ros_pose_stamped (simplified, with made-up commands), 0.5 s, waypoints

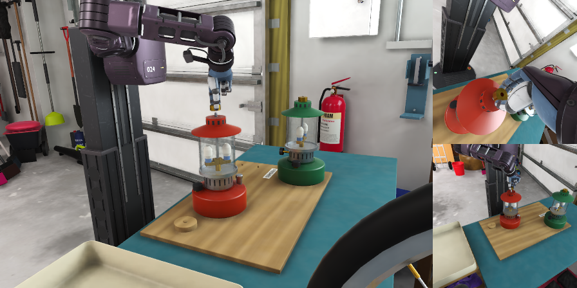R 444 -175 1129, 0 -1 -100, -51 86 -1, 19, tips 13 23 104, 19 55 106, 5 53 105, -9 36 47, -18 35 42. Base. Camera 870 -968 1281, -46 84 -28, 88 47 -4
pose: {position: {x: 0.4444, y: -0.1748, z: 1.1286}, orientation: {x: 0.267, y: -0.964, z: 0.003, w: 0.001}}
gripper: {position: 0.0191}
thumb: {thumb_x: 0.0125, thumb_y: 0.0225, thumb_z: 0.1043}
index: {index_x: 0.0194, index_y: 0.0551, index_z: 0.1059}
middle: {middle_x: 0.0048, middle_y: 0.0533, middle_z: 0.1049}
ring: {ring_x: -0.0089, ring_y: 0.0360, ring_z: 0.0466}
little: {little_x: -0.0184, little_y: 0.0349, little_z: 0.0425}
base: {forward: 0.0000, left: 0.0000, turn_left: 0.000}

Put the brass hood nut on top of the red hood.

pose: {position: {x: 0.4436, y: -0.1727, z: 1.1216}, orientation: {x: 0.267, y: -0.964, z: 0.003, w: 0.001}}
gripper: {position: 0.0040}
thumb: {thumb_x: 0.0145, thumb_y: 0.0402, thumb_z: 0.0988}
index: {index_x: 0.0180, index_y: 0.0440, index_z: 0.1027}
middle: {middle_x: 0.0047, middle_y: 0.0463, middle_z: 0.1018}
ring: {ring_x: -0.0091, ring_y: 0.0362, ring_z: 0.0463}
little: {little_x: -0.0177, little_y: 0.0340, little_z: 0.0431}
base: {forward: -0.0001, left: 0.0000, turn_left: 0.000}
